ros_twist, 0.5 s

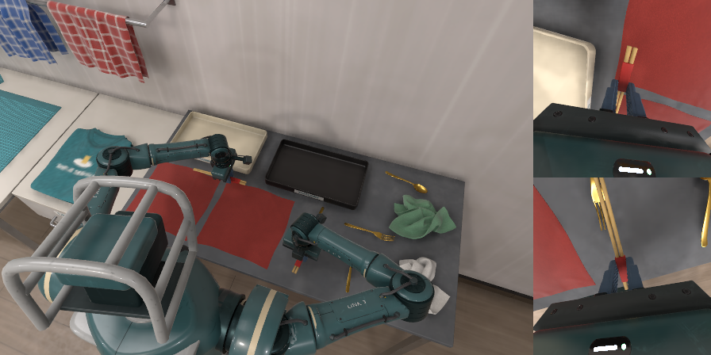R 352 -225 57, 0 -1 -100, -13 -99 1, 16. L 552 107 63, 11 -1 -99, -99 -1 -11, 16. Base. Camera -62 -287 1122, 52 21 -83, 34 -94 -3

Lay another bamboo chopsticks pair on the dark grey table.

right_twist: {linear: {x: 0.010, y: 0.117, z: 0.001}, angular: {x: 0.01, y: -0.01, z: -0.56}}
right_gripper: {position: 0.010}
left_twist: {linear: {x: -0.065, y: 0.062, z: 0.000}, angular: {x: 0.02, y: 0.01, z: -0.02}}
left_gripper: {position: 0.010}
cmd_vel: {linear: {x: 0.000, y: 0.000}, angular: {z: 0.000}}
